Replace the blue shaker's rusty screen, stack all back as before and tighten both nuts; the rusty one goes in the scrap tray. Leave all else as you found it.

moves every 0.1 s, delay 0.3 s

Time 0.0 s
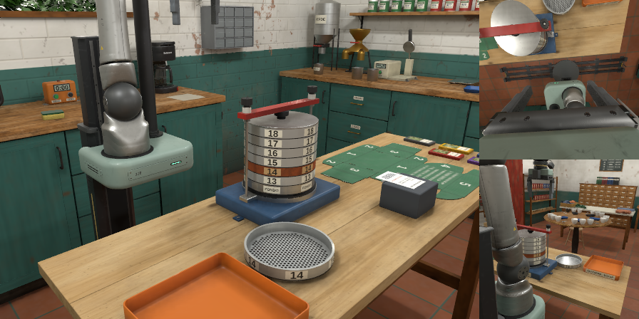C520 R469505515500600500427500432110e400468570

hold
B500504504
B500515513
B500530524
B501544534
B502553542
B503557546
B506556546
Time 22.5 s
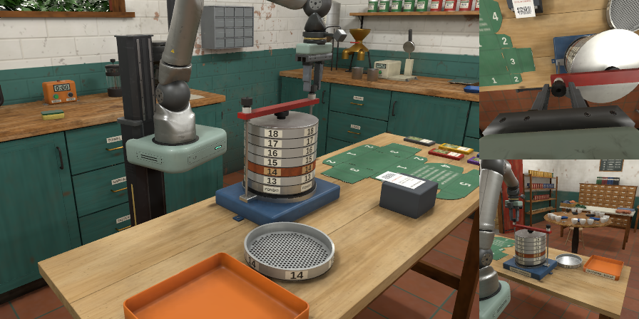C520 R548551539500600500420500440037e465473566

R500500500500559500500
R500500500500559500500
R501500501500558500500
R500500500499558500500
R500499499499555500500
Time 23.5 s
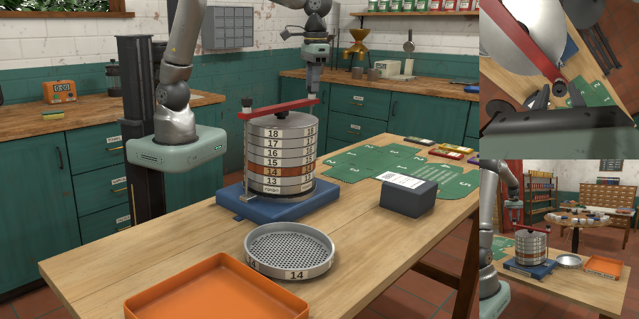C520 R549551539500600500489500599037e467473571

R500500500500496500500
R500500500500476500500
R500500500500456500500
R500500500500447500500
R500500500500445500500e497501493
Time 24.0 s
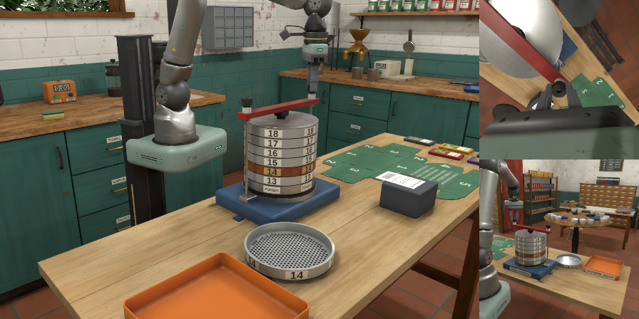C520 R549551539500600500492500600026e467473571

R500500500500444500500
R500500500501444500500
R500500500501444500500
R500500500500445500500
R500500500501445500500
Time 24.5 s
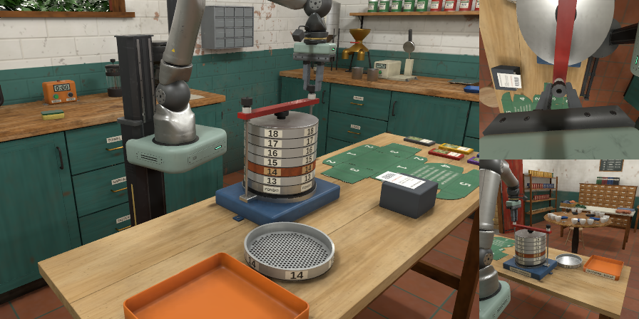C520 R549551539500600500414500551026e465473569

R500500500501444500500
R500500500500444500500
R499500500500445500500
R499500500501445500500e497501490
R499500500500445501500
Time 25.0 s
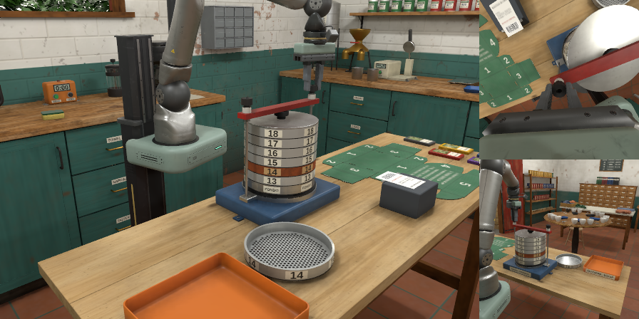C520 R549551539500600500414500449026e465473567

R499500500500444500500
R499500500501445500500
R499500500500445501500
R499500500500444501500
R499500499500444500500
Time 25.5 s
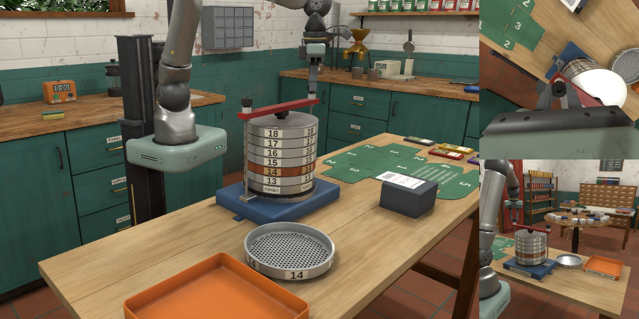C520 R549551539501600500502500400026e463474563

R499500499500445500500e497504487
R499500499500445501500
R499500499500445500500
R500500499500444500500
R500500499500444501500
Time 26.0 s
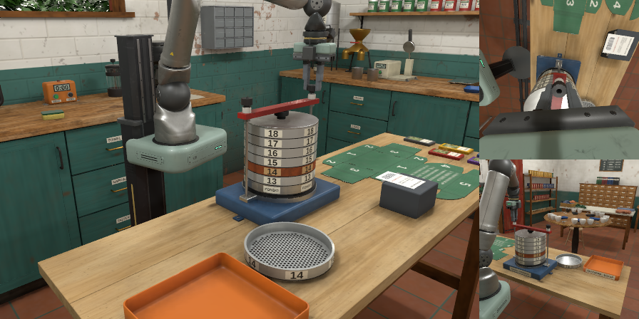C520 R549551539500600500588500452026e462475558

R500500499500445500500e497507481
R500500499500449500500
R500500499500468500500
R500500499500489500500
hold
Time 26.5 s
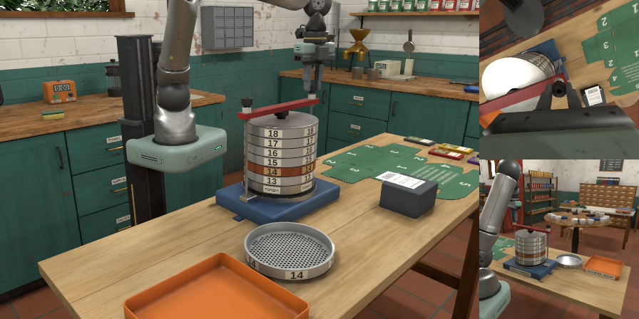C520 R549551539500600500585500553026e460478550

hold
R500500499500504500511
R500500499500511500500
R500500500500530500500
R501500501500548500500
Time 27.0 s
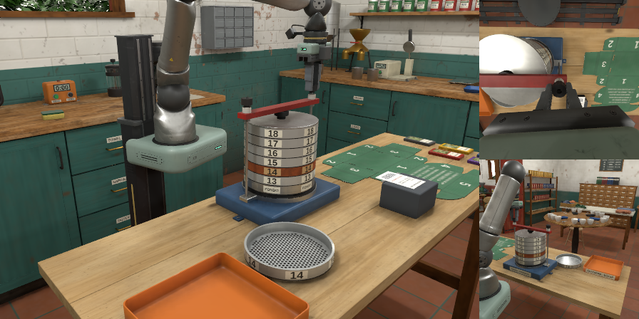C520 R549551539500600500566500575026e459479547

R500500501500557501500
R500500500500559500500
R500500500499559500500
R500499500500559500500
R500500500500559500500
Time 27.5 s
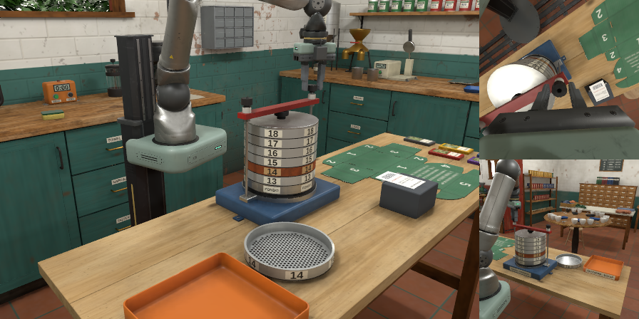C520 R549551539500600500598500519037e461476553

R500500500500558501500e503498507
R500500500500558500500
R500500499500559500500
R500499501500559500500
R500500500500558500500
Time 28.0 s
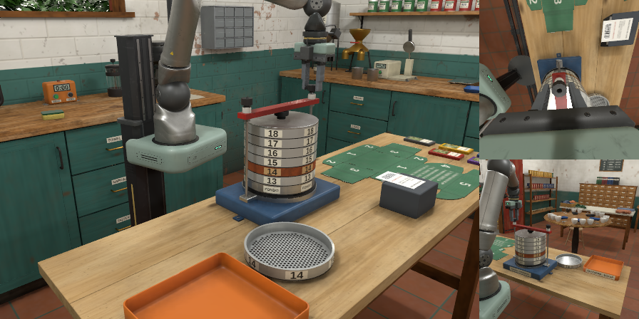C520 R549551539500600500560500420037e463474560

R500500500500559500500
R500500500500559501500
R500500500500558500500
R500500500500558500500
R500500500500559500500e501500502
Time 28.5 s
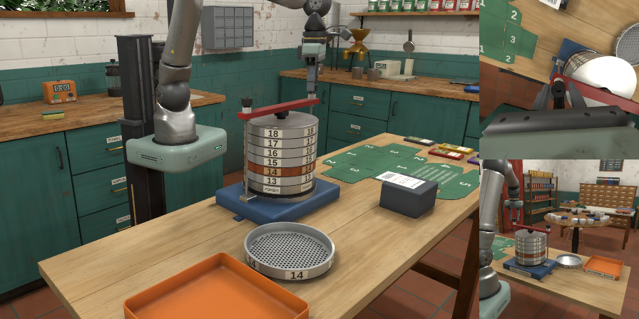C520 R549551539500600500454500411037e464473565

R500501500500559500500
R500500500500559500500
R500499501500559500500
R500500500500558500500
R500500500500558500500
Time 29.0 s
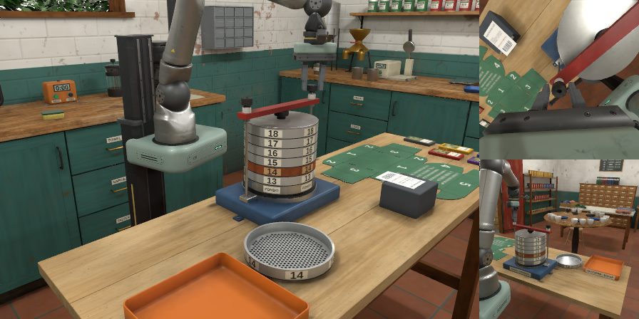C520 R549551539500600500400500503037e465473568

R500500500500559500500
R500500500500555500500
R500500500500537500500
R500500500500518500463
hold
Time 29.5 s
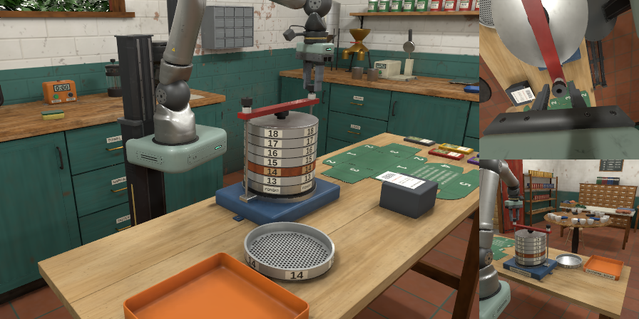C520 R549551539500600500459500591037e466473571

hold
hold
R500500500500496500500
R500500500500477500500
R500500500500456500500
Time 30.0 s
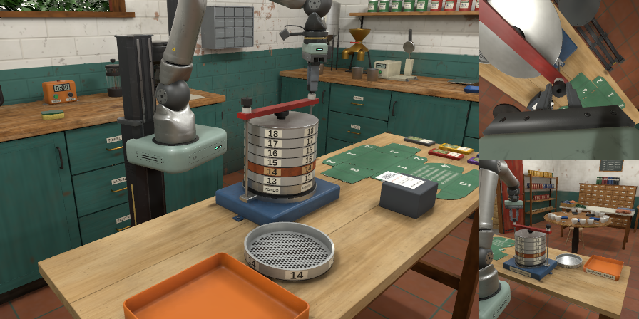C520 R549551539500600500494500600026e466472572

R500499500500446500500
R500499500500445500500e497501493
R500499500500445500500
R500499500500445500500
R500499500500445500500
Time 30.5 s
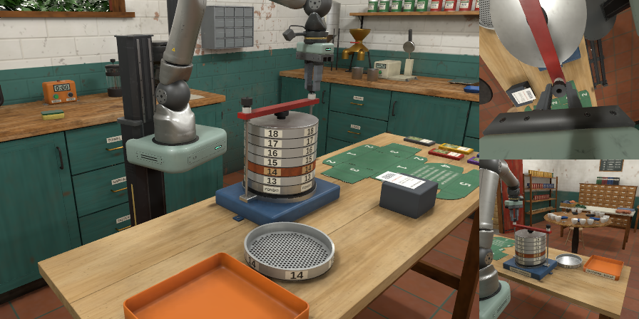C520 R549551539500600500442500581026e466473571

R500498500500444500500
R500498500500444500500
R500498500500444500500
R500498500500445500500
R500498500500445500500
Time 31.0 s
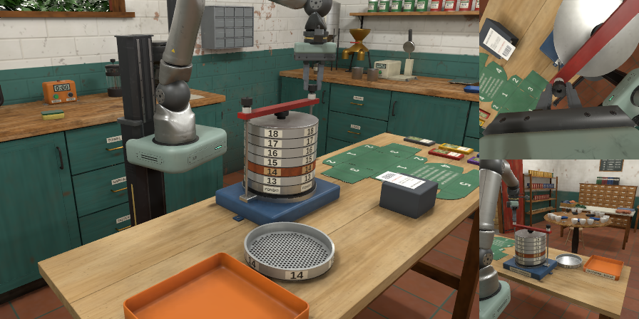C520 R549551539500600500401500490026e465473568

R500497500501444500500e496501492
R500497500501445500500
R500497500501445500500
R500497500501445500500
R500496500501444500500
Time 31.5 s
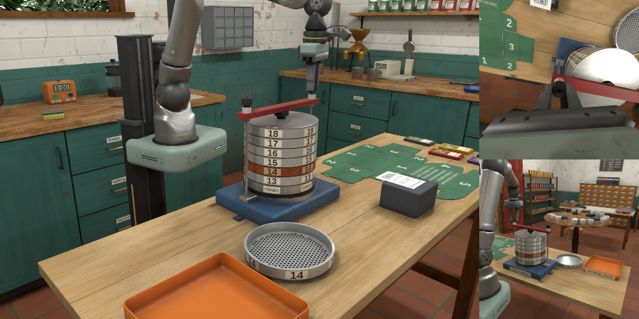C520 R549551539500600500460500408026e464473565

R500496500501444500500
R500496500501445500500e496502488
R500496500501445500500e496503487
R500496499500444500500e496503488
R500495499500445500500
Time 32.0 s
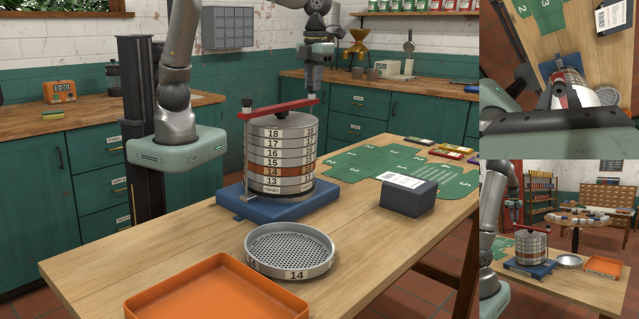C520 R549551539500600500560500420026e463474561

R500495499500445500500
R500500500500444500500
R499501500500445500500
R499500500500449500500
R500500500500468501500
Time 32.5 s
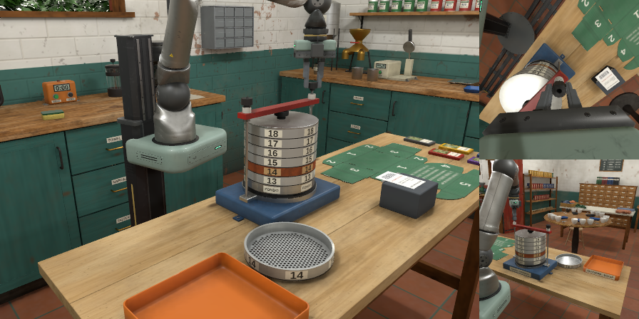C520 R549549539500600500599500513026e461476554

R500500500500489500500
hold
hold
hold
hold
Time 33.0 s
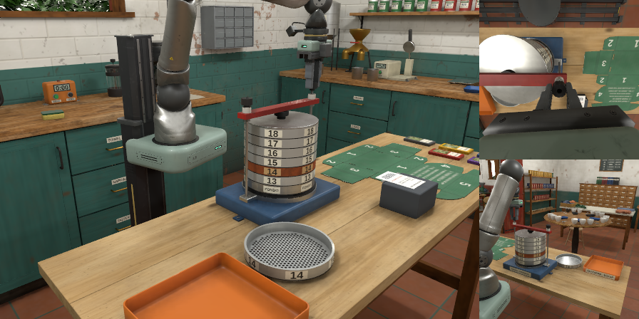C520 R549549539500600500567500575026e460478549

R500501500
hold
hold
hold
R500493500
R500484501500501500500e499500500
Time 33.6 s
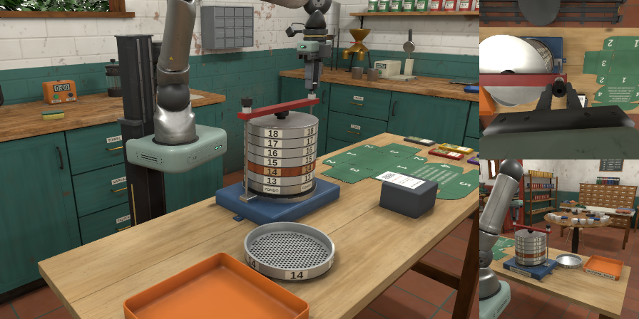C520 R549549539500600500567500574026e459478549

R500478504500506500500
R501477508500513500500
R502489517500524501500
R502505524500535501500
R502521528500541500500
R502532529500543499500
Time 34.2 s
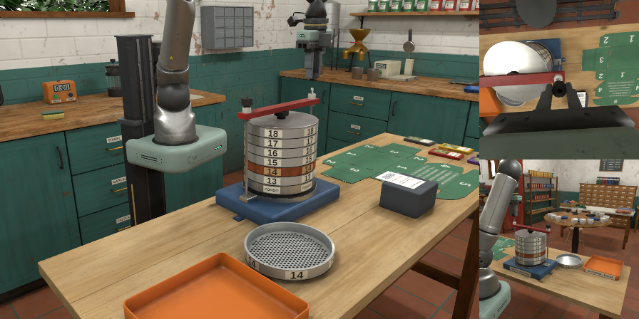C520 R549541541501600500574500567026e459477552

R502542528500543500500
R503550527500542500500
R502556526500539500500
R501560523500535500500
R502562519500529500500
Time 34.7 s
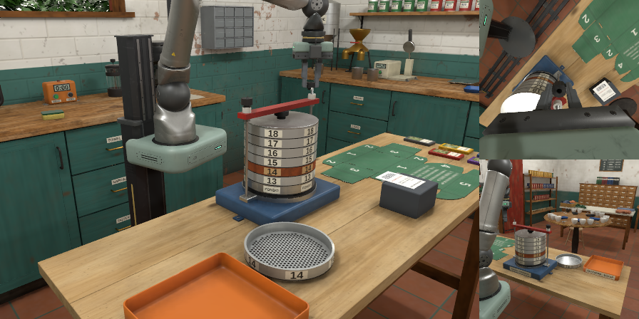C520 R550554555500600500600500498026e462474561

R502563515500523499500
R501564510500515499500
R500564506500509500500
R500564502e535526487
R500561501e534527488
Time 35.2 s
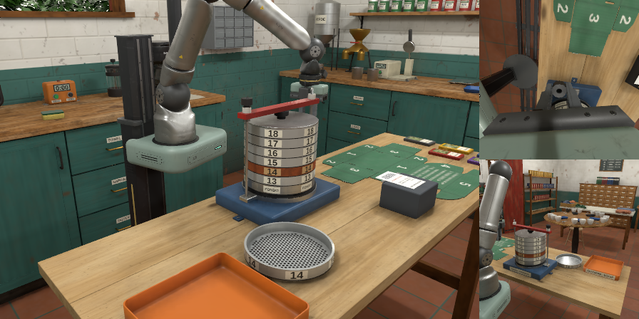C520 R551587567500600500581500441026e476479559

R499550500
R500537500
R500523500
R500513500
R500506500
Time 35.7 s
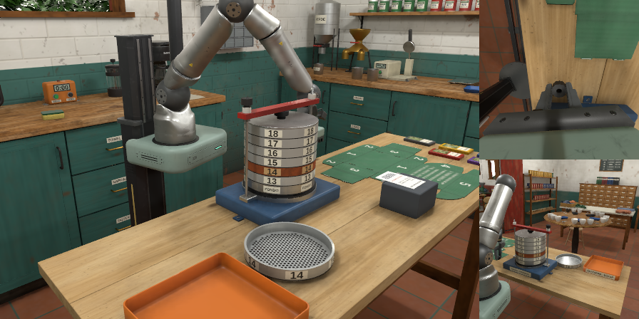C520 R551621569499600500576501435026e495493553

hold
hold
R500500499500500500520
hold
hold
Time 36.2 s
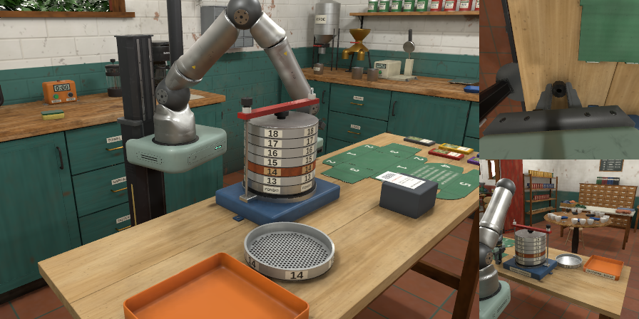C520 R551628569500600500576500435026e499497553

R500500500
R500496500
R500489500
R500477500
R500463500
R500450500
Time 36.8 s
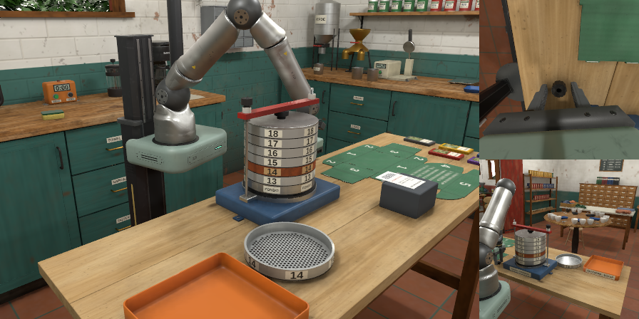C520 R551628569500600500576500435046e499497553

R500442500
R500438500
R500436500500501500500
R500436499500502500500
R500437496500504500500
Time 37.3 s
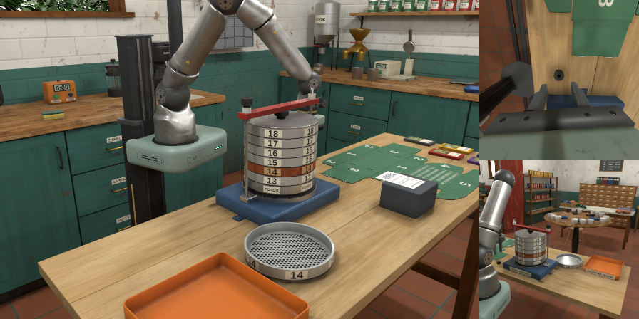C520 R551605568500600500576500435046e485486556

R500437492501508501500
R500437489501513501500
R499439483500519500496
R498441477500525500500
R498448470500532501500
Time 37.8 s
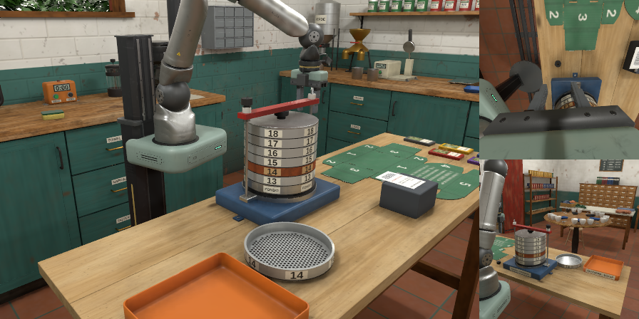C520 R551570567500600500571500430046e468475565

R498458465500539501500
R498472462500542500500
R497488462500541500500
R498505468500534500500e504504488
R499520479500524500500e504504489
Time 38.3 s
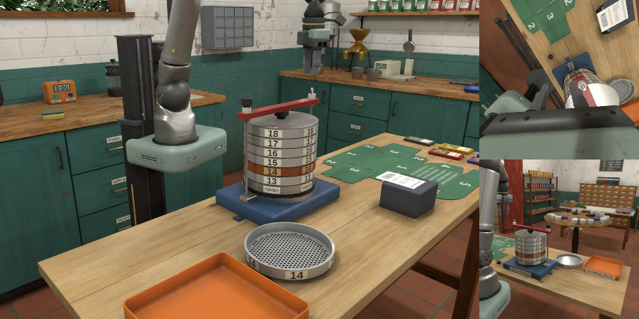C520 R550540553500600500526500403042e461471570

R499531488499513500500e504503492
R500537496499505500500
R500534499
R500525500
R500514501
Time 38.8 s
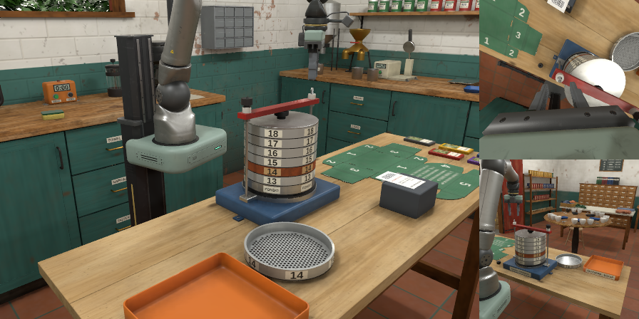C520 R549544539500600500472500404042e463473565

hold
hold
hold
R500500500500500500460
R500500500500500500460
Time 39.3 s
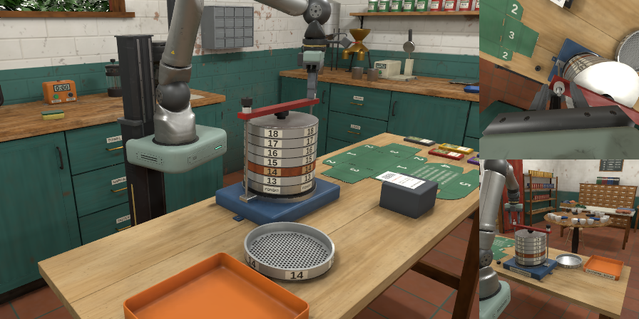C520 R549556539500600500471500404042e465474564

R500500500500500500464
hold
R500496500
R500489500
R500480500
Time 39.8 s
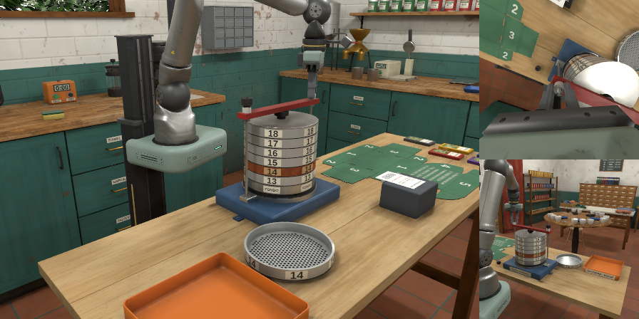C520 R549556539500600500471500404020e465474564

R500472500
R500470502500501501500
R500472505500503501500
R502483514500511500500
R504496529500522500500
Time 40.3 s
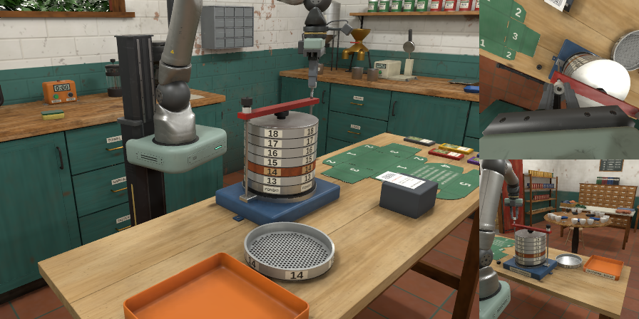C520 R549546539500600500471500404020e463473565

R507511542500531500500
R508524551500538500500
R507535552500540500500
R507544549500537500500
R506551541501532499500
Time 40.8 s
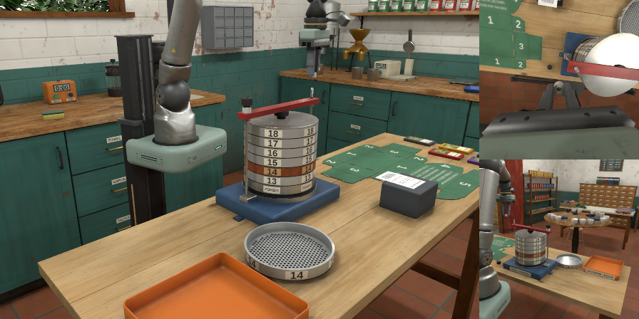C520 R551543554500600500437499422020e463472570

R505557534501527499500
R503561527500521500500
R503564520500515500500e530513493
R502565513500511499500e532516491
R501566507500506499500
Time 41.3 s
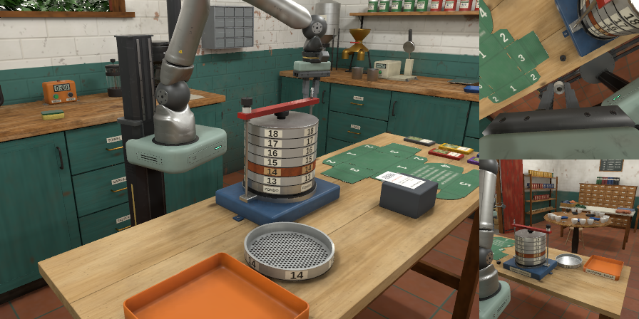C520 R554571577500600500404500473020e471474574

R500566504500503500500
R500566502
R500559500
R500549500
R500534500
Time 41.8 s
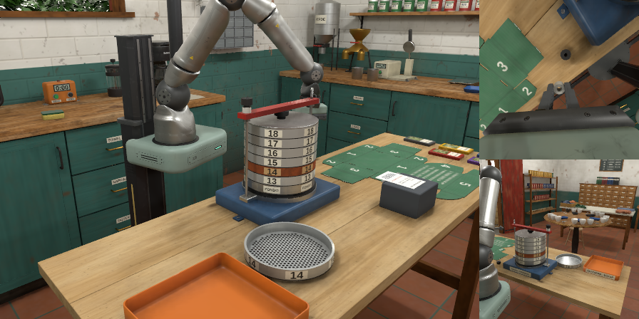C520 R555607583499600500401499487020e490484570

R500521500
R499510500
R500503499
hold
R500500500
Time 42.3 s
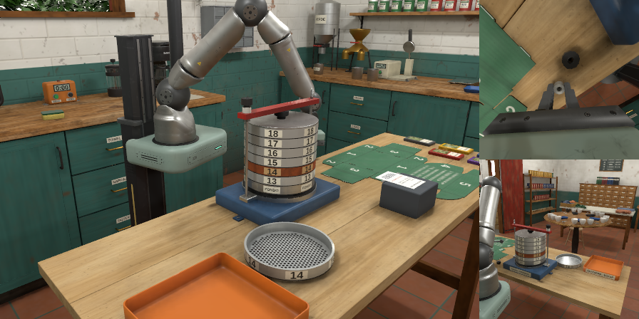C520 R555628583500600500401500487020e504495570

hold
R500500500500500500522
hold
hold
hold
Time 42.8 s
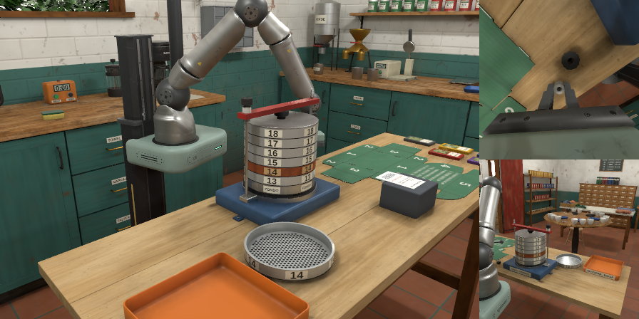C520 R555628583500600500401500487020e505496570

R500496500500500500504
R500489500e493494496
R500476500
R500461500
R500448500
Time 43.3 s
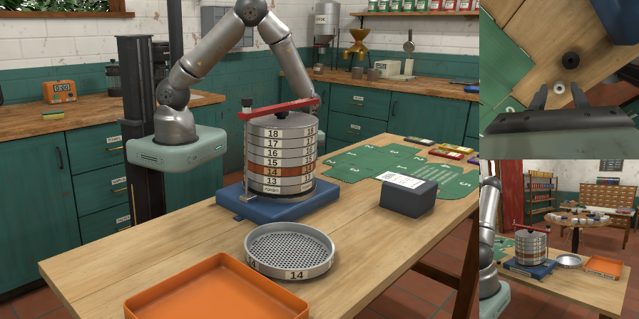C520 R555627583500600500401500487046e504495570

R500440499
R497437495500502500500
R493437490500504500500
R489439483500507500500
R485443475500510500500
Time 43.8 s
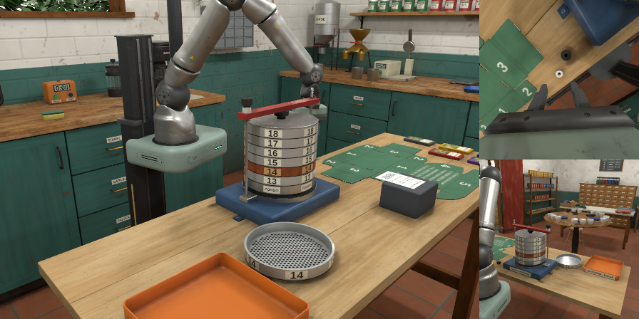C520 R555601582500600500401500487046e490484570

R481449468500513501500
R477454461500515501500
R474459457500517500500
R472464454500519500500
R471469452500520501500
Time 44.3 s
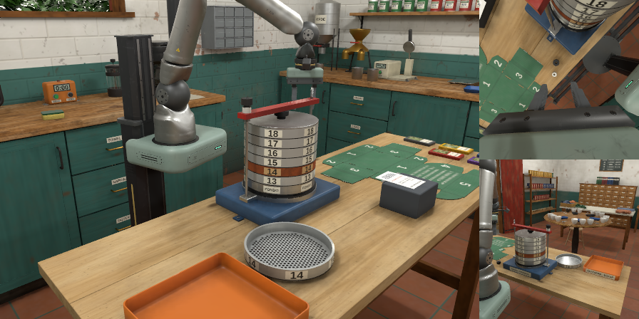C520 R547570569500600500400500506046e467472576

R470473449500520501500
R468476448500521500500
R468479447500521500500
R467483446500521501500
R467486445500522501500
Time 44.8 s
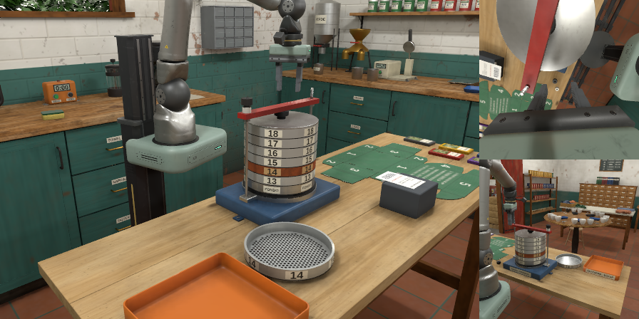C520 R531551543500600500409500542046e453468580

R467488445499522500500
R467491446499522500500
R468494449500521501500
R472498454500518501500
R480502466499513500500
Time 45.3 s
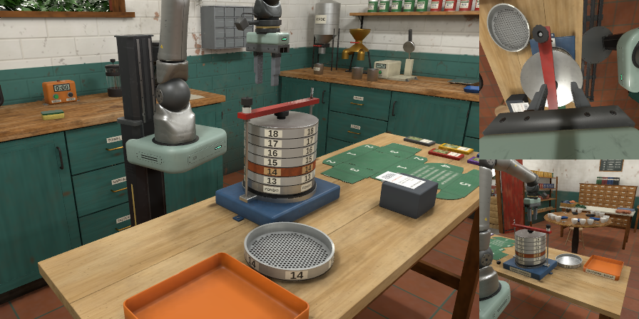C520 R512543513501600500434500575046e449468577

R489506481499508500500
R495506492500504500500
hold
hold
hold
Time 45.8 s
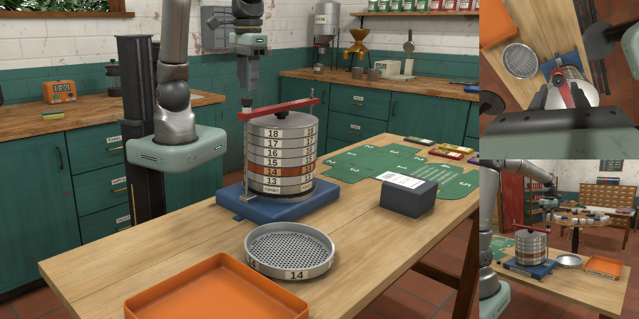C520 R501543494500600500456500590046e451470569

R500500500
R500502500
R500508500
R500515500
R500519500e499501495
R500519500
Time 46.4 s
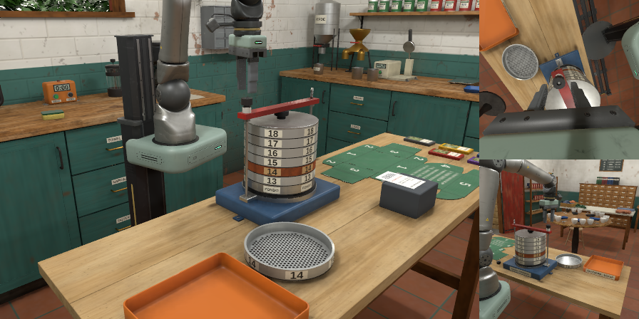C520 R500544494500600500456500590046e452470569

R500512500
R501504500500500500460
R500500500500500500460
R500500500500500500463
hold
